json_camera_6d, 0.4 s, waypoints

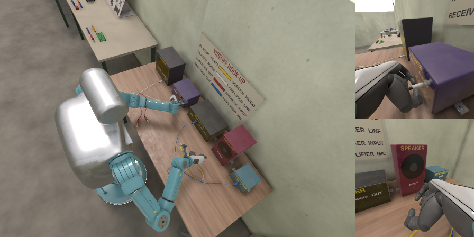R 127 225 1145, 6 -16 99, 96 27 -1, 15, tips 17 25 106, 17 68 108, 6 44 74. L 6 -131 1418, 39 16 91, 52 77 -36, 4, tips 17 -32 106, 18 -58 109, 7 -45 62. Base. Camera 1196, 13 -49 -86
{"right": {"position": [0.127, 0.225, 1.145], "rotation": [0.268, -0.949, -0.166, 0.962, 0.274, -0.014], "gripper": 0.015, "thumb": [0.017, 0.025, 0.106], "index": [0.017, 0.068, 0.108], "middle": [0.006, 0.044, 0.074]}, "left": {"position": [0.006, -0.131, 1.418], "rotation": [0.757, -0.617, -0.217, 0.525, 0.771, -0.361], "gripper": 0.004, "thumb": [0.017, -0.032, 0.106], "index": [0.018, -0.058, 0.109], "middle": [0.007, -0.045, 0.062]}, "base": [0.000, 0.000, 0.000]}

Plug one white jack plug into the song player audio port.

{"right": {"position": [0.126, 0.226, 1.145], "rotation": [0.268, -0.949, -0.167, 0.962, 0.274, -0.015], "gripper": 0.015, "thumb": [0.017, 0.026, 0.107], "index": [0.017, 0.068, 0.108], "middle": [0.006, 0.044, 0.075]}, "left": {"position": [-0.007, -0.124, 1.413], "rotation": [0.764, -0.606, -0.222, 0.510, 0.778, -0.367], "gripper": 0.008, "thumb": [0.018, -0.031, 0.107], "index": [0.017, -0.063, 0.108], "middle": [0.007, -0.044, 0.071]}, "base": [0.000, -0.001, 0.000]}
